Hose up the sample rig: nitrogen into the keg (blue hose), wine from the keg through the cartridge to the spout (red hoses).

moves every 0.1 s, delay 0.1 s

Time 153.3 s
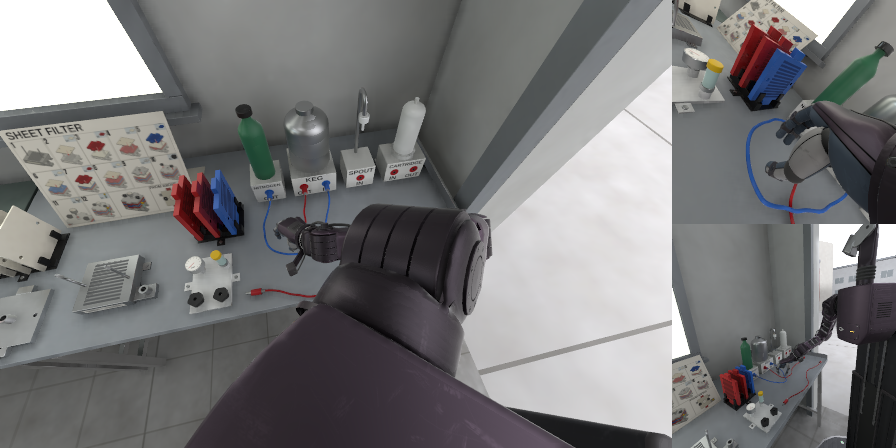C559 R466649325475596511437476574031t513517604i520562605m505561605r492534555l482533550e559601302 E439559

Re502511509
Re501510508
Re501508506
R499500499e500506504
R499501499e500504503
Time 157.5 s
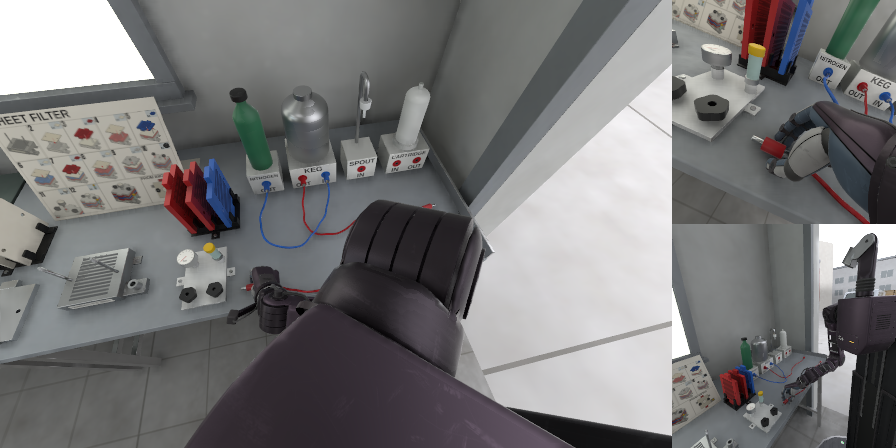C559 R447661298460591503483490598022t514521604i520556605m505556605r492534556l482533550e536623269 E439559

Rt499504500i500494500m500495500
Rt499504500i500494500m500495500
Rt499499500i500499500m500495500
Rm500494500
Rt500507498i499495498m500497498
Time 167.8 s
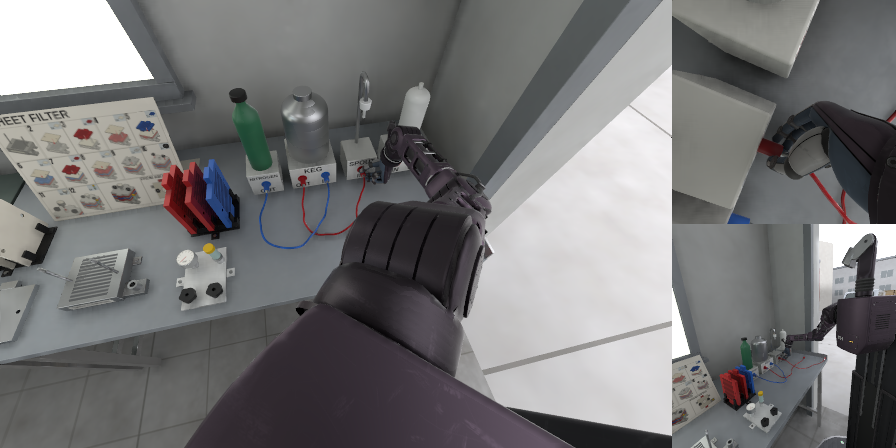C559 R524653388419556518557582500017t514523604i521554606m505552605r491536547l482535543e556595314 E439559

R514489489508496499500t499496500i499505499m500506500r500500504l500498505
R514487486510493496500t499500500r500500503l500499503
R511486484511490494500i500499500r500500502l501498503
R508486484512489492500r500500502l501499502
R507488485512488491500r500500502l501500501
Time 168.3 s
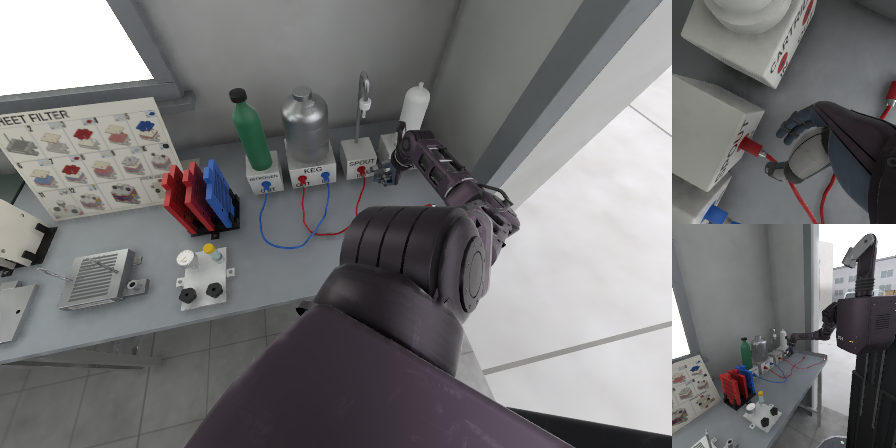C559 R530648382420558518560578517032t513517605i520562605m505561605r492534552l482533547e566594304 E439559

R506490485512487491500l500500501
R504491485512487491500r500500502
R503491485512487491500l500500501
R502490485511487491500e513492483
R502491486511488491500e512493484
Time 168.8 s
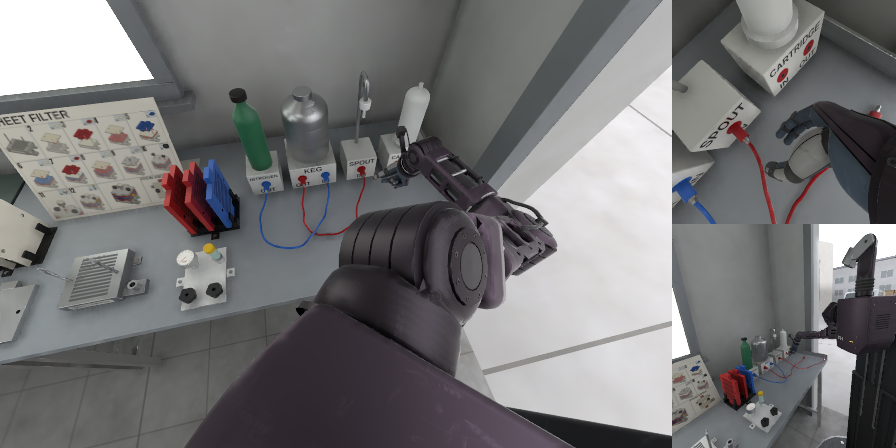C559 R534642375427567515565560547031t513517605i520561605m505561605r492534555l482532549e574592293 E439559

R501492486511488491500e506503480
R501492486511487491500e502508478
R500491486511487490500e499510477
R501492486510488490500e499508478
R501493487510489491500e499508479
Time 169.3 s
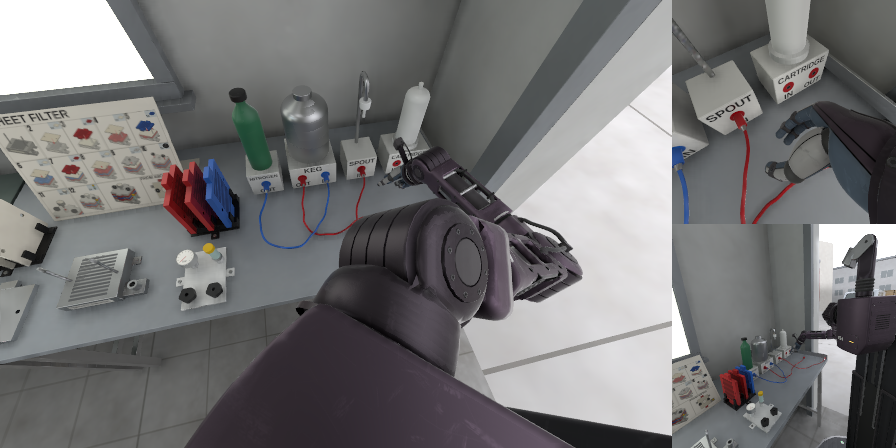C559 R536638367438577513559534573031t513517605i520561605m505561605r492534555l482532550e577594280 E439559

R500494488509489492500e498507480
R500495490507491494500e499504485
R499496493505494496500
hold
hold
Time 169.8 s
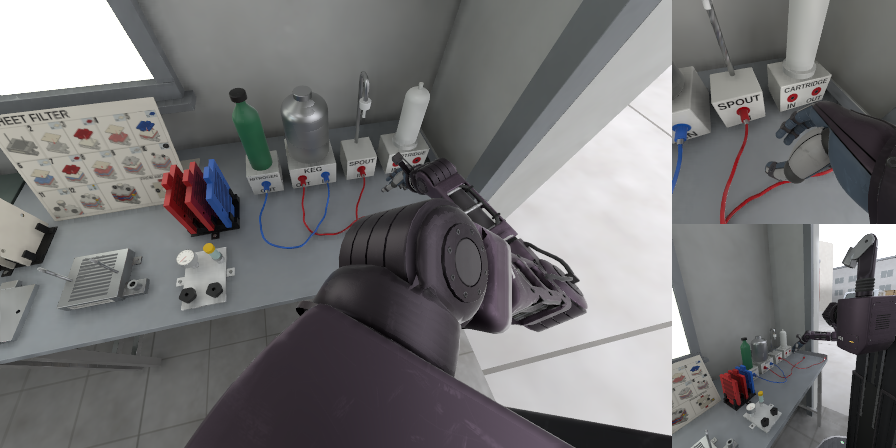C559 R537635362445582515550518585031t513517605i520561605m505561605r492534555l482532550e577595273 E439559

hold
hold
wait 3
B499499496
B495494485
B490487470
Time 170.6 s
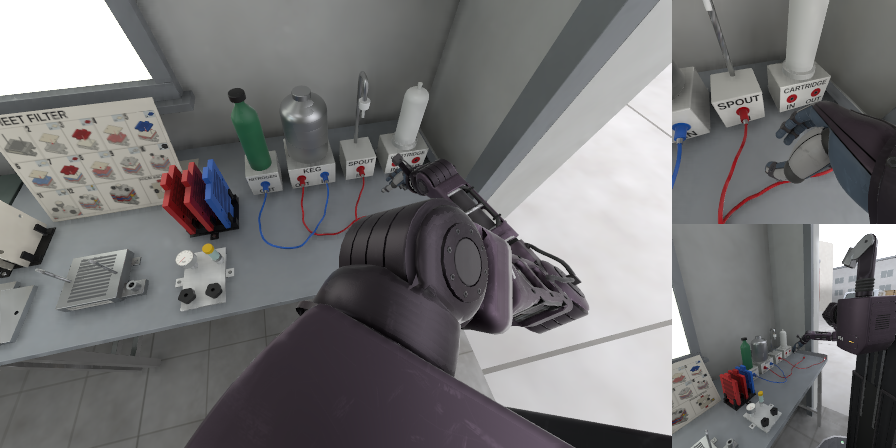C559 R537635362445582515549518585031t513517605i520561605m505561605r492534555l482532550e578595273 E439559

B485481455
B481476442
B478473434
B477472430
B477472430
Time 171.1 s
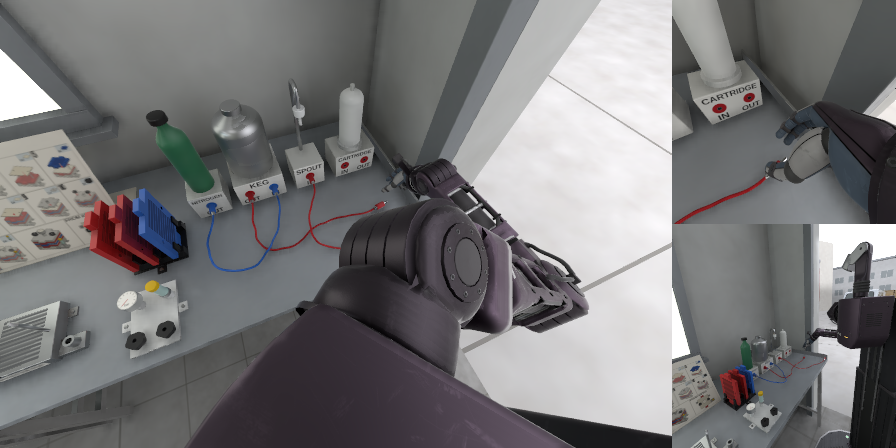C559 R537635362445582515549518585031t513517605i520561605m505561605r492534555l482532550e574595273 E439559

B478474435
R499499500 B481478445
B485482456
B491488470
B496494485
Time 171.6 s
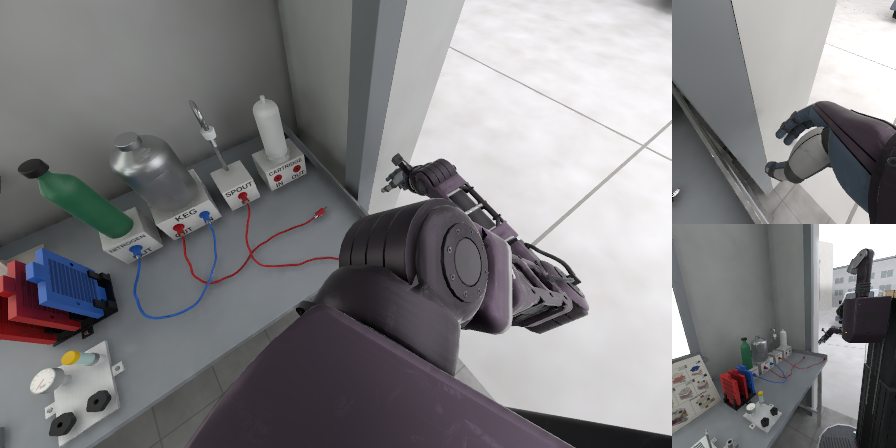C559 R536635362444582515549518585031t513517605i520561605m505561605r492534555l482532550e575595272 E439559

hold
hold
hold
hold
R500500500
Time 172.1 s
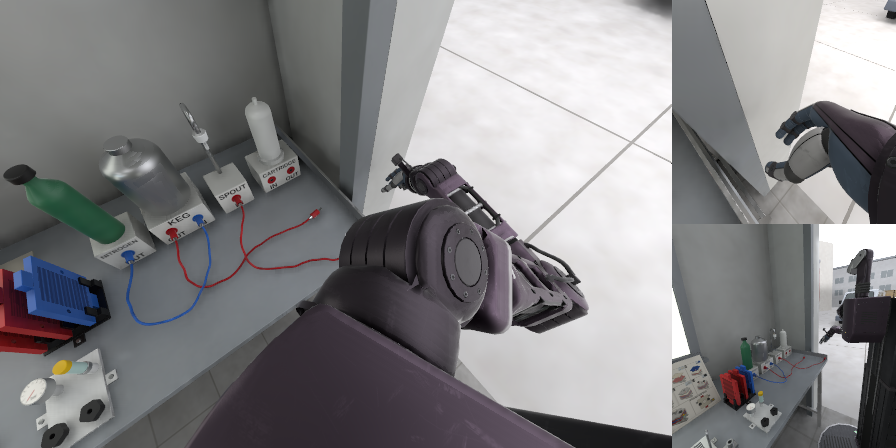C559 R537635362445582515549518585031t513517605i520561605m505561605r492534555l482532550e577595273 E439559

E514499
E541497
E575496
E602494
E615494
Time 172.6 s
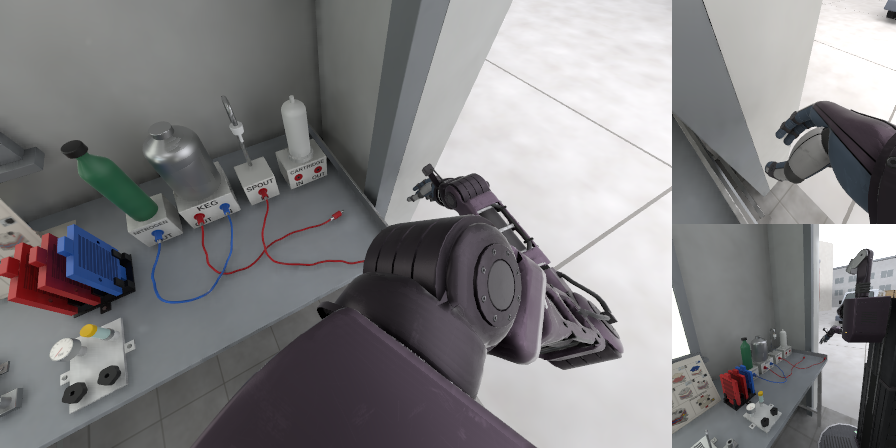C558 R568635348450582528569518570031t513517605i520561605m505561605r492534555l482532550e585596252 E454558

E608494
E582495
hold
hold
hold
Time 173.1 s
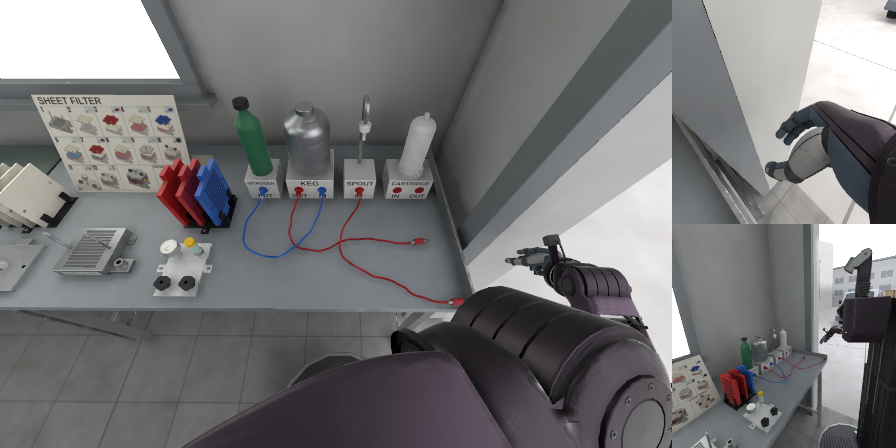C557 R609636311465582545591518537031t513517605i520561605m505561605r492534555l482532550e587596216 E477556

hold
hold
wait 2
R496500502499498498500
R494500504499496496500
R490501506498493493500
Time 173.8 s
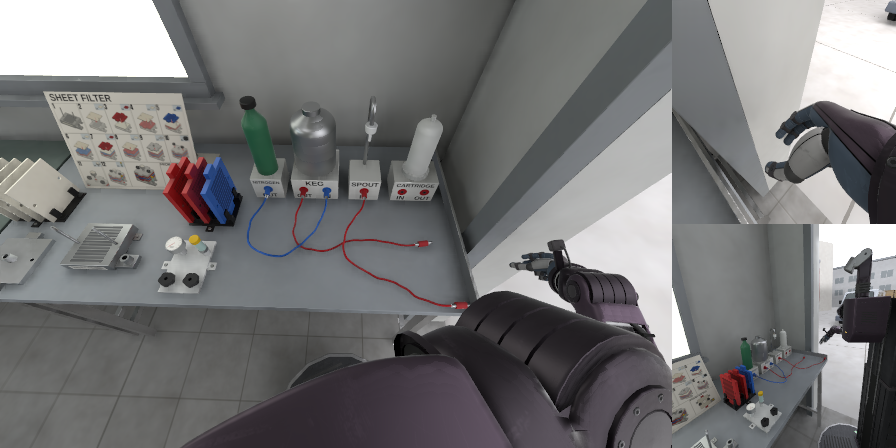C557 R610636310466583545591517538031t513517605i520561605m505561605r492534555l482532550e587596215 E478556

R487502507498491491500
R485502508497488490500
R483502510496487488500
R482502511496487487500
R481502511497486487500
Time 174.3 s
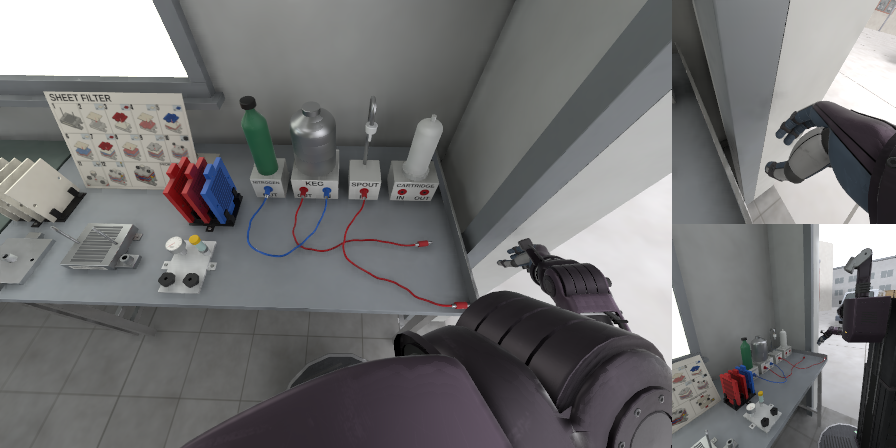C557 R602638315476591533583502556031t513517605i520561605m505561605r492534555l482532550e589596219 E478556

R480502511497486488500
R480502511496486488500
R479502511496486487500
R479502511496487487500
R478501511496487488500
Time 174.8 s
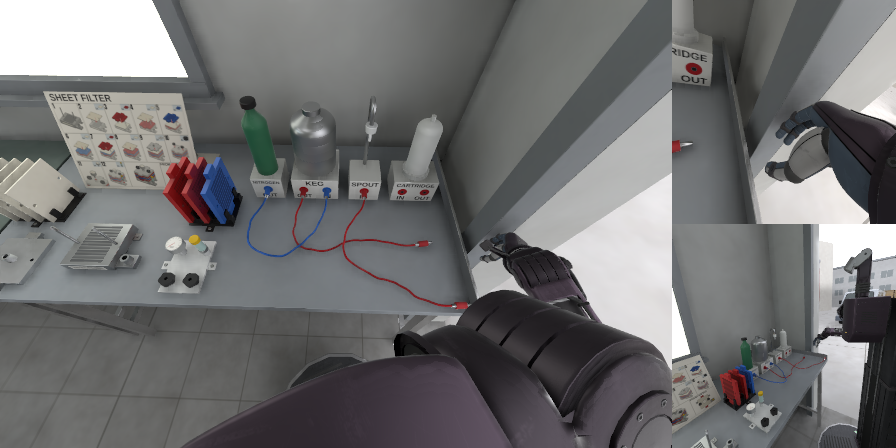C557 R594639319489597523567490574031t513517605i520561605m505561605r492534555l482532550e591597223 E478556

R479501511497487488500e509497517
R478501512497486488500e509497518
R478502512496486488500
R477503513496486487500m501501500
R477503512496486487500
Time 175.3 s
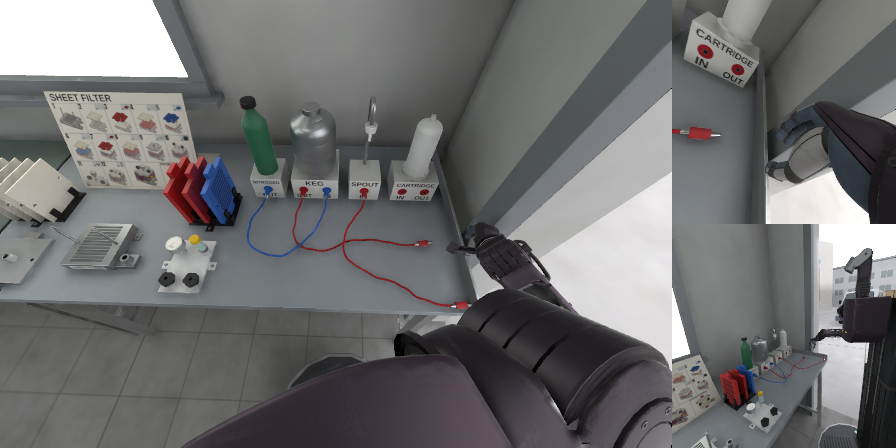C557 R584640325507598516543482588031t513517605i520561605m505561605r492534555l482532550e594597232 E478556

R477504511496486488500
R477505512496486488500
R478507512496486488500
R478508511496486488500
R477510511497487488500
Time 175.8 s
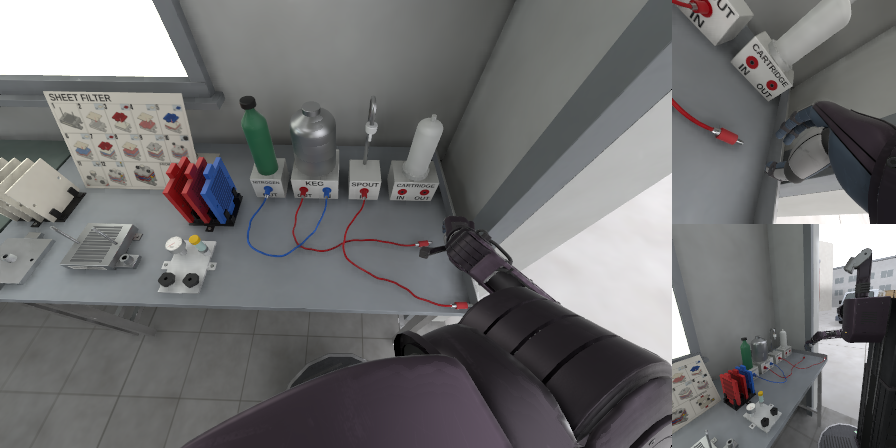C557 R573643331525596513515482597031t513517605i520561605m505561605r492534555l482532550e596598244 E478556

R477512511497487488500
R479513510497488489500
R482513509497489490500
R486511507498492493500
R490508504498494495500e497501510
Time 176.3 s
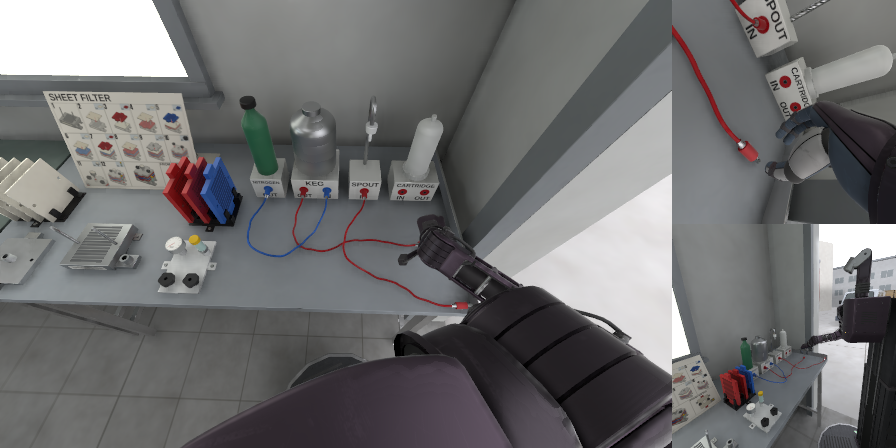C557 R563649336542590515491487599031t513517605i520561605m505561605r492534555l482532550e592601255 E478556

R494504502
hold
hold
hold
hold
R499506499
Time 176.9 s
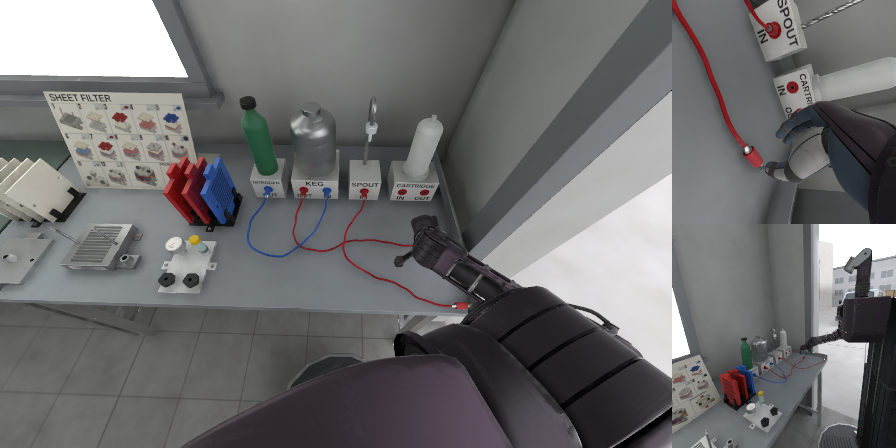C557 R562651337544589516486489598031t513517605i520561605m505561605r492534555l482532550e591602258 E478556

R499513500
R500518500
R500521500
R499519499
R499515500501500500500
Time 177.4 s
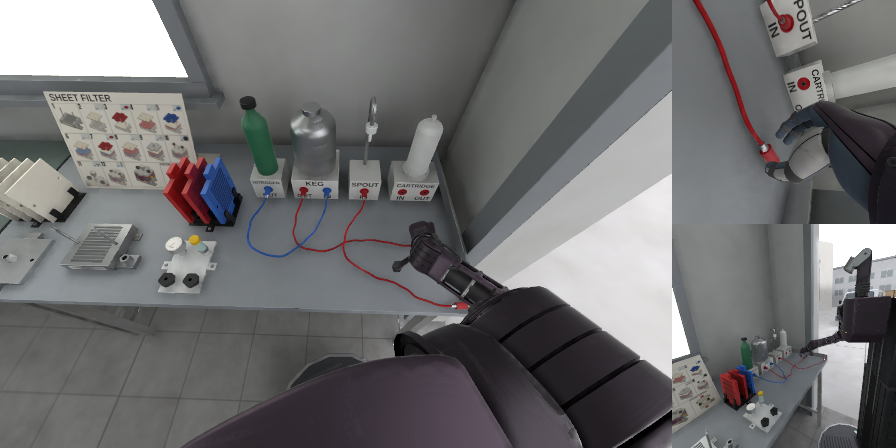C557 R562659337544589516487489598031t513517605i520561605m505561605r492534555l482532550e589605257 E478556

R499509500
R499505500
R499502500
hold
hold
R501501500t501505500i500495500m500495500
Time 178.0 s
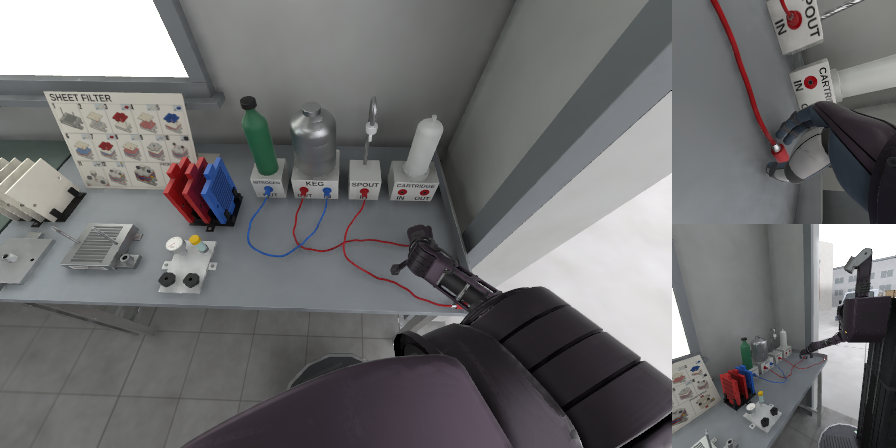C557 R562662337543589517487488598031t511517604i520561605m505561605r492534555l482532550e587607256 E478556

R502501500
R502501500t501505500i500494500m500495500
Rt501504500i500494500m500495500
Rt501504500i500494500m500495500
R500501500t501504500i500494500m500495500
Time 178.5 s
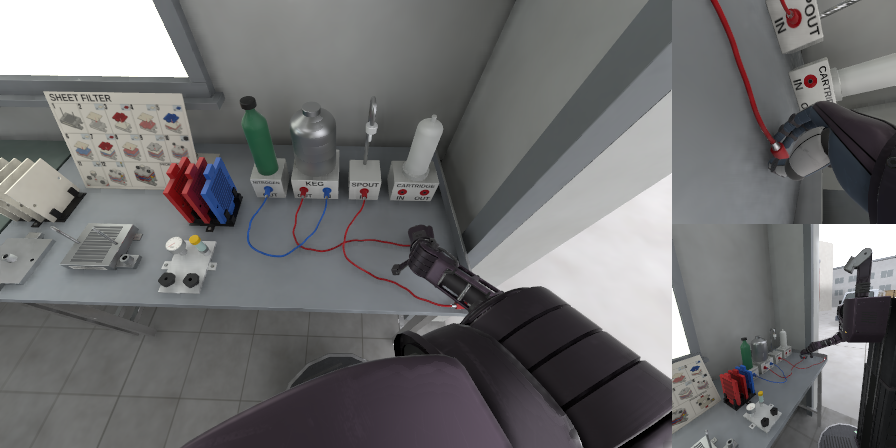C557 R562662337543589517486488598019t512523604i520554606m505554605r492534555l482532550e587607256 E478556

Rt501504500i500493499m500495500
Rt501499500i500492499m500500499
Rt501501499i499497499m500499499
Rt501510497i499495498m500496498l500501500
Rt502519494i498492497m499492497r500500498l501501498
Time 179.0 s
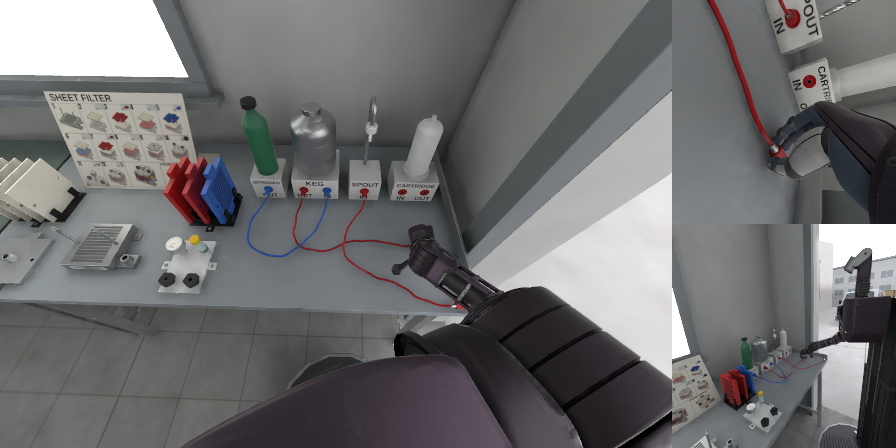C557 R562662338543589517486488598014t512524604i520550606m506551605r492534555l482532550e587607256 E478556

Rt502523492i498489496m499490496
Rt502521493r500500498
R500501499t501519493i498488495r500500498l500500498
R499496500499499499500m500489495r500500498
R499489501498497498500i498489496r500500498l500500498
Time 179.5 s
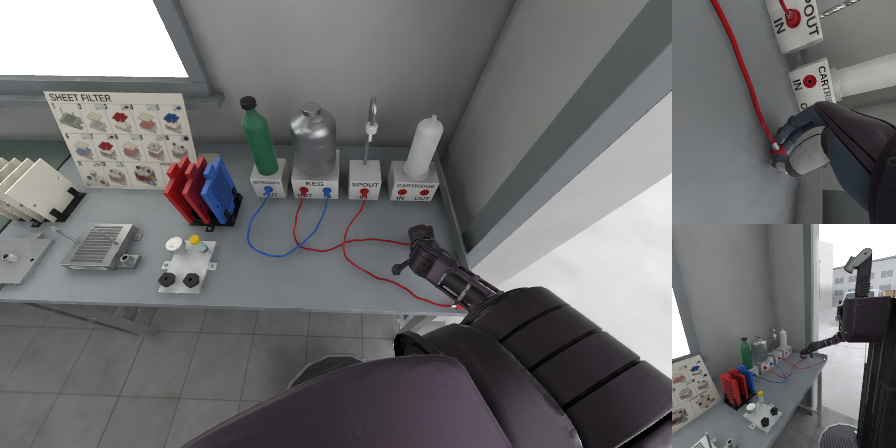C557 R562662337543589517486488598010t512527604i521549605m505551605r492534552l482533547e587607256 E478556

R498480502497493497500t501515495i498492497m500491496r500500498l500500498
R497474503497490497500t501513496i498493498m499492497r500500498
R496475504496487496500r500500498l500501498e520473517
R495479505495484494500r500501498
R495484506494482494500
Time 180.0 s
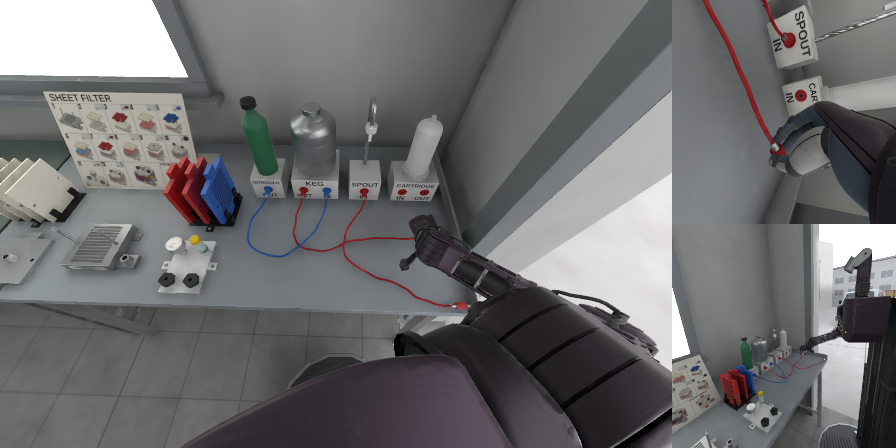C557 R561652339546587520469495595010t512527604i521549605m505550605r492534549l482534544e594599261 E478556

R494488505494482494500
R494491505494482494500
R494493505494482494500r500501499l500501499
R495495506494482494500t501514495m500492496
R495497505494483494500
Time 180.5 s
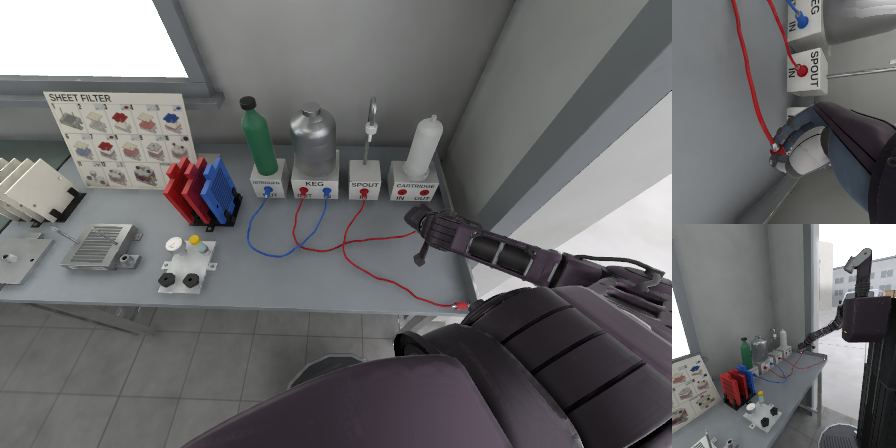C557 R559646342548584527437511577010t512527604i521549606m504550605r492536547l482535543e601583272 E478556

R495498505494483494500
R494498506494482494500t501513496
R494499506494482495500
R494500507495482495500
R495501508495482494500
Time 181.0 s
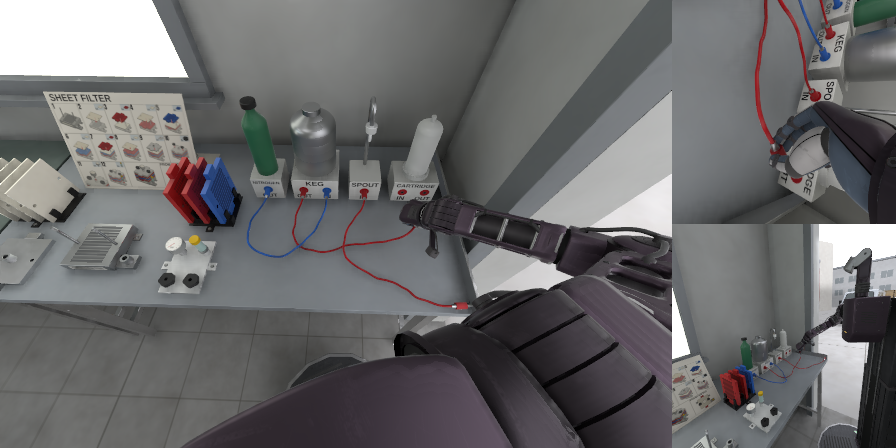C557 R556646346547582534418526552010t512526604i521549605m504550605r492536547l482535543e600577280 E478556

R495502509494482494500
R495503510494482494500
R495505512494483494500
R495507514494482494500
R495509516495482494500
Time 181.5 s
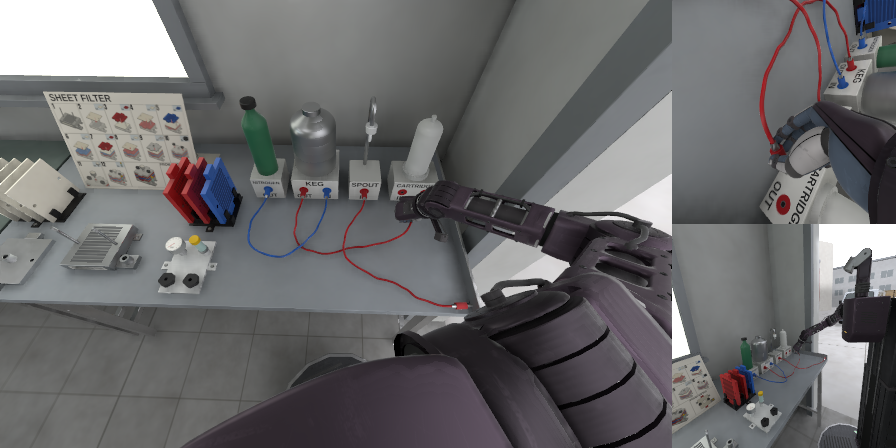C557 R554648351545581539411538523010t513526604i521549606m504550605r492536547l482535543e598577285 E478556

R496511517495484495500
R497511516496487495500t499513496
R498509513497490496500
R498506509498493498500
hold
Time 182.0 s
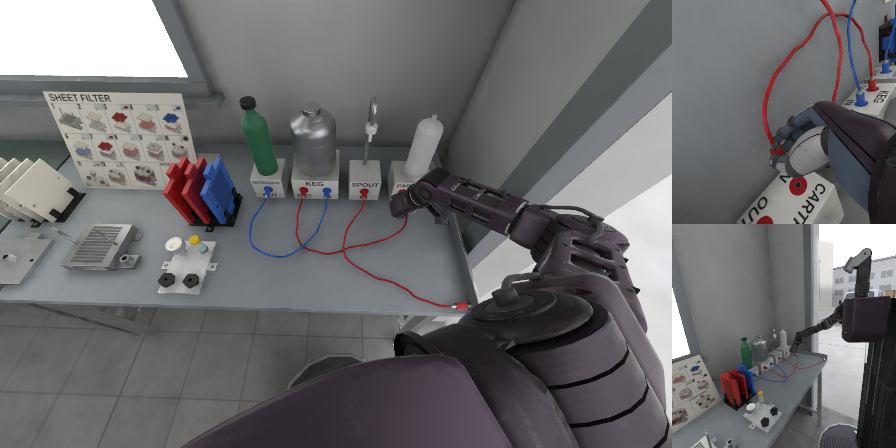C557 R553653359541580543411546498010t512526604i521549605m504550605r492536547l482535543e590583291 E478556

R499500500
hold
hold
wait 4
R500499504499498499500
R500499510498497500500
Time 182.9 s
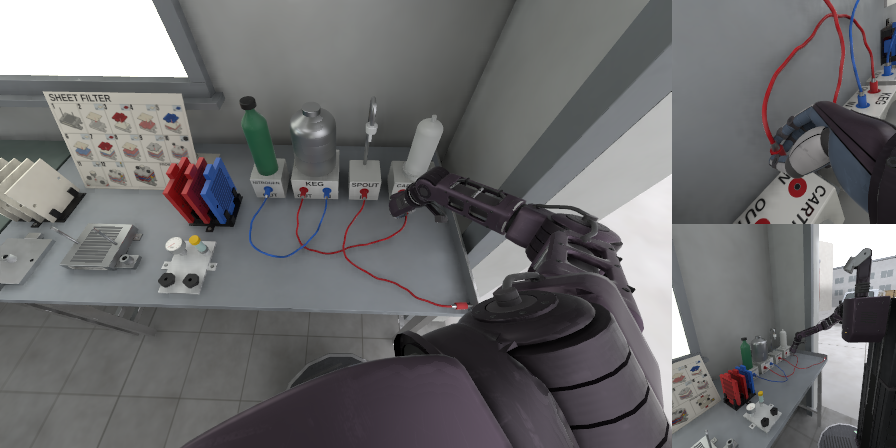C557 R553653361540581543412547496010t512526604i521549605m504550605r492536547l482535543e588584293 E478556

R499500513498497500500
R499500514498497500500
R499499512
R499499511499499500500
R499499508
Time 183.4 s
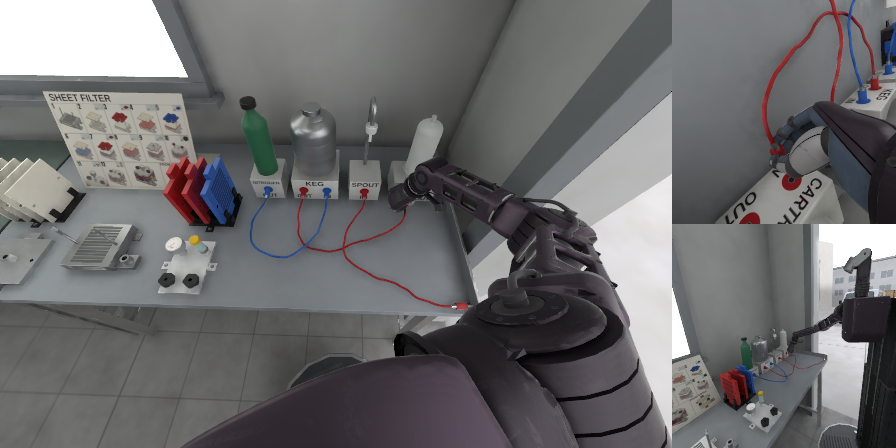C557 R553654367538582542412546491010t512526604i521549605m504550605r492536547l482535543e584586296 E478556

R500499505
hold
hold
hold
R499500499
R498500500
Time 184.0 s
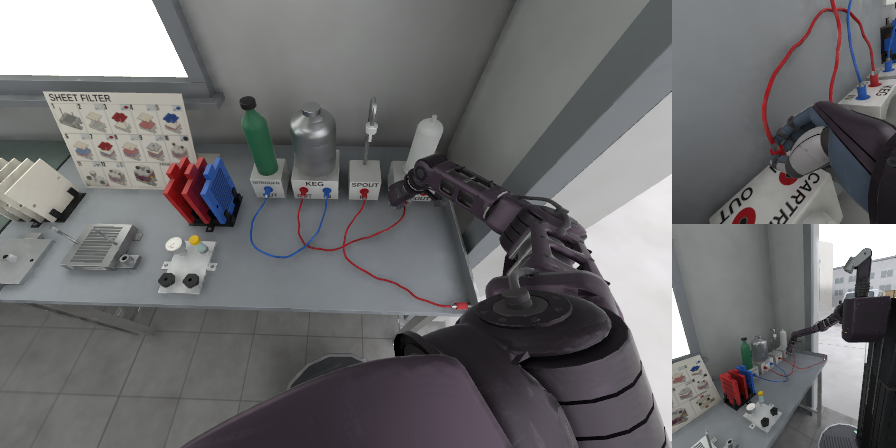C557 R553654369538582542412546490010t512526604i521549605m504550605r492536547l482535543e582587298 E478556

R498500501
R499500502
R500500503
R500499504
R499499504
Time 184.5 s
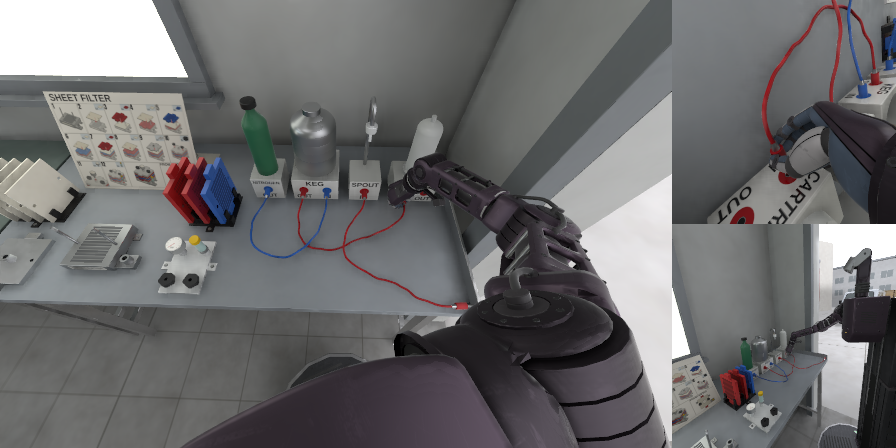C557 R553654371538582542412546490010t512526604i521549605m505550605r492536547l482535543e581587299 E478556

R499499504t499514495m500491495
Rt498516494i498492497
Rt499518494i497491497m500490495
Rt499519493i497490496m500489495
hold
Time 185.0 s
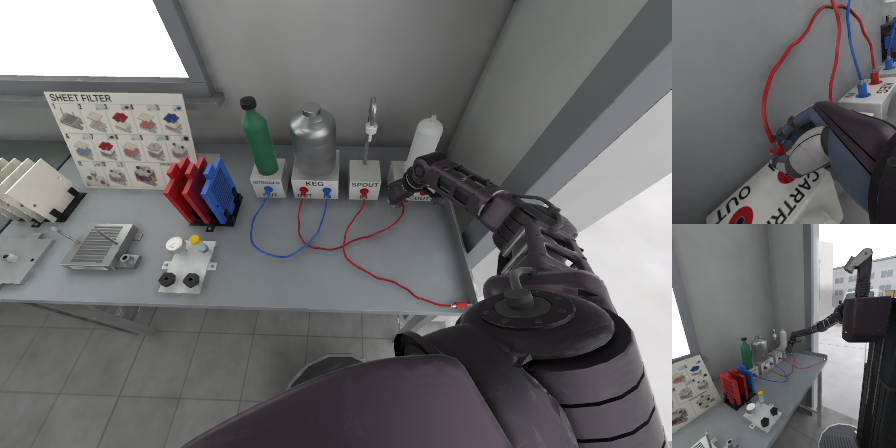C557 R553654371538583542412546490010t513527604i520550606m505550604r492536547l482535543e580587300 E478556

Rt498518493
R500499501
R499499498
R499500495
R499500494
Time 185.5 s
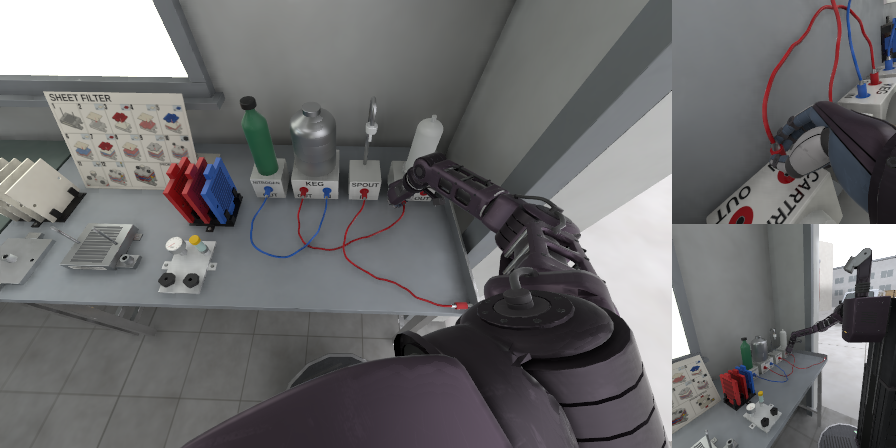C557 R553654370538582542412546490010t511527604i520549605m506550605r492536547l482535543e581587298 E478556

R499499495t499512496i499494498m499492496
hold
Rt500513496
hold
hold
R500500499
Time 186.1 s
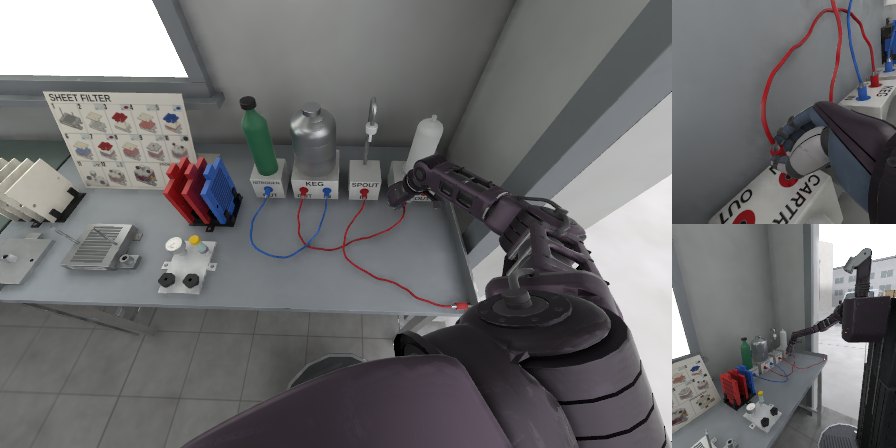C557 R553654369538582542412546490010t511526604i520549605m505550605r492536547l482535543e582587298 E478556

R500501499
hold
R500500500
R500499502
R499499503
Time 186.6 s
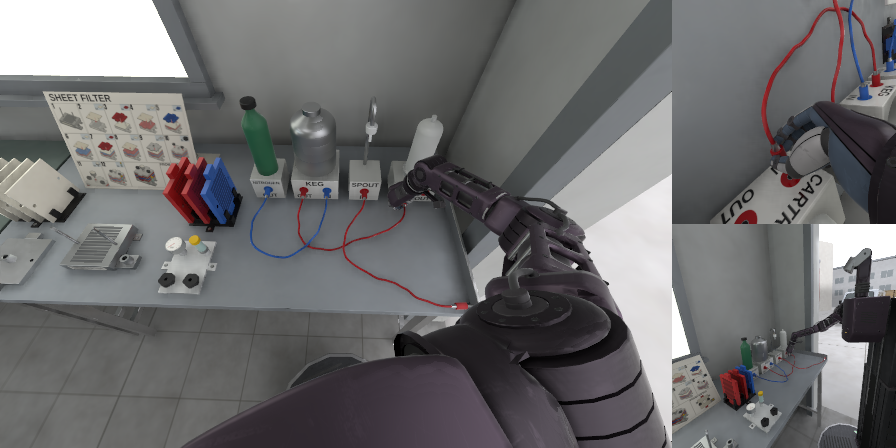C557 R553654369538582542412546490010t511526604i520549605m505550605r492536547l482535543e582587298 E478556

R499499503
R499499503
R499499504
R499499504t501514496m500491496
R500499504t500516494i498492497m500490495
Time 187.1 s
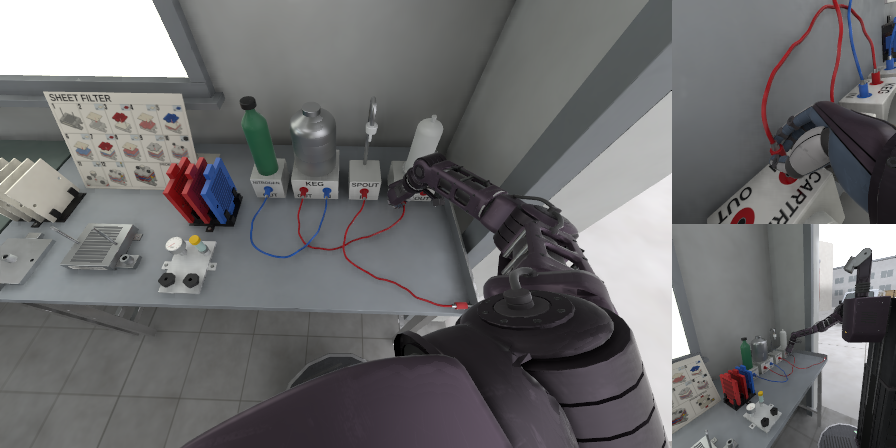C557 R553654371538582542412546490010t512527604i521549605m505550605r492536547l482535543e580588300 E478556

Rt500518494i498491497m500489495
Rt500519493i497490496m499489494
hold
hold
R500499501
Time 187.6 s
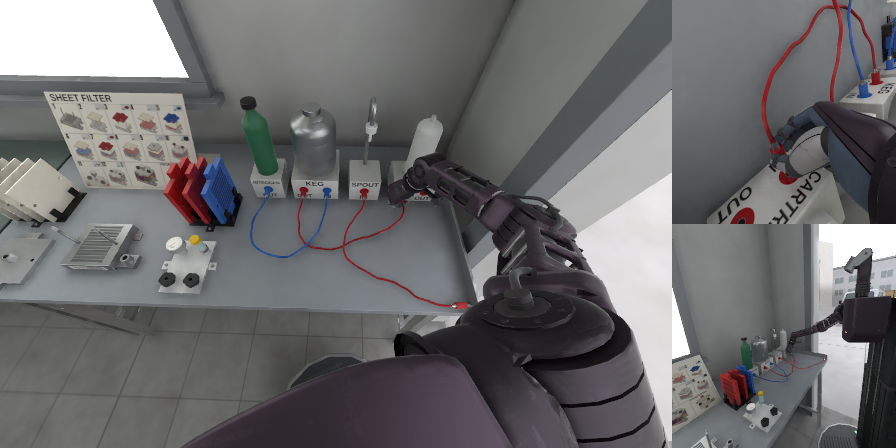C557 R553654371538583542412546490010t512527604i520550605m504550604r492536547l482535543e580588300 E478556

R500499498
R500500496
R499500494
Rt499512496i499494498m501492496
hold
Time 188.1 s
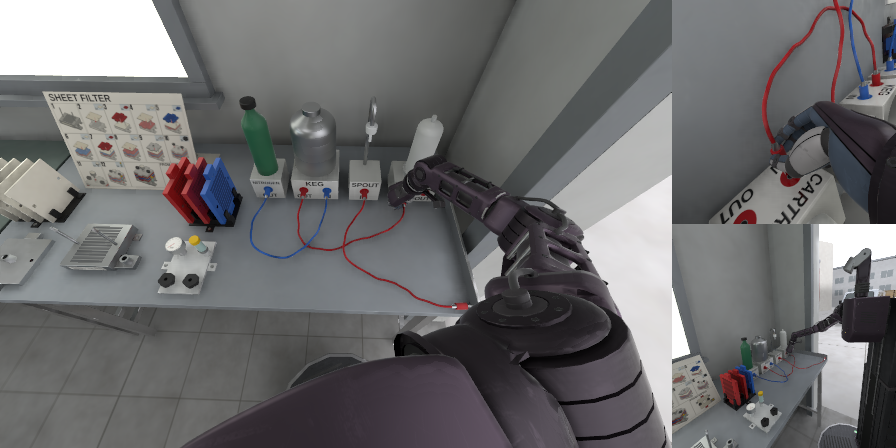C557 R553654369538582542412546490010t512527604i519549605m505550604r492536547l482535543e581587298 E478556

hold
Rt499513496
R500499499
R500497498
R500495499
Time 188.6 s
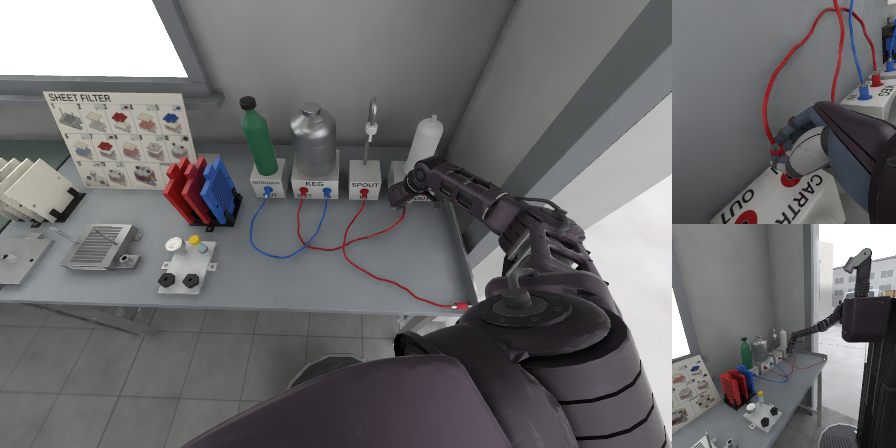C557 R553654369538582542412546490011t511526604i519549605m506550604r492536547l482535543e582587298 E478556

hold
R499498500
R499499501
R499499502
R499499503
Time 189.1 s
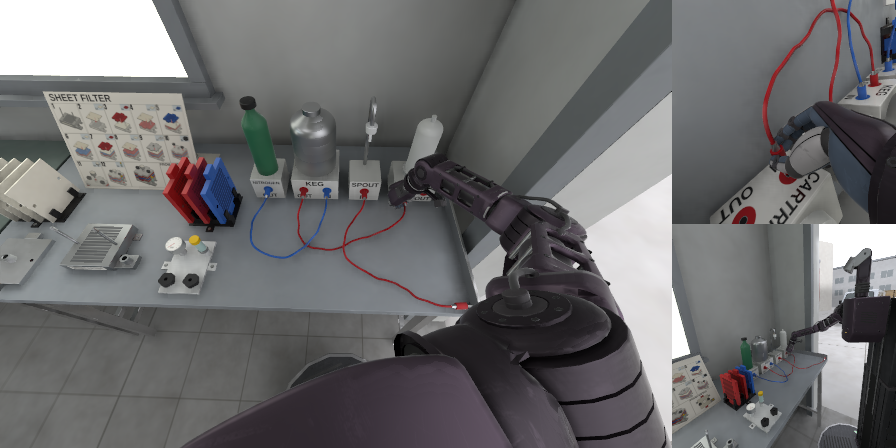C557 R553653370538582542412546490011t511526604i519549605m506550604r492536547l482535543e582587298 E478556

R499499504
R499499504
R499499503
hold
Rt500515495
